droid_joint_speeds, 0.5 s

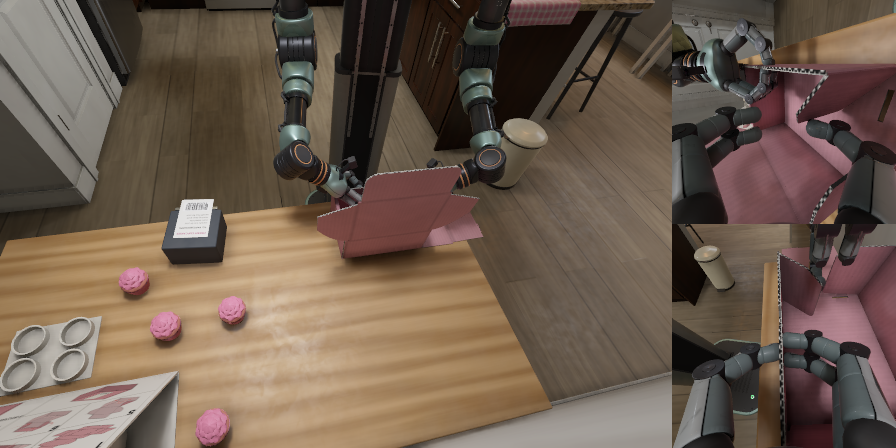R joints -7 -5 85 46 -90 -16, 332 -19 841, -14 78 -61, 98 18 0, 0, tips 0 -10 128, 12 5 130, -12 5 130. L joints -11 4 86 68 -77 -102, 369 59 864, 13 -87 -47, -1 47 -88, 43, tips 0 31 130, 12 -30 130, -12 -30 130. Torso joints 851. Base. Camera 913 -143 1506, -59 6 -81, 1 100 6

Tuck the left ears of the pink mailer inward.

[0.00, 0.00, 0.00, 0.00, 0.00, 0.00, 1.00, 0.000, 0.000, 0.000, 0.000, 0.000, 0.000, 0.000, 0.000, 0.000, -0.16, -0.18, 0.15, -0.19, 0.00, -0.05, 0.65, 0.000, 0.000, 0.000, 0.000, 0.000, 0.000, 0.000, 0.000, 0.000, 0.000, 0.000, 0.000, 0.000]
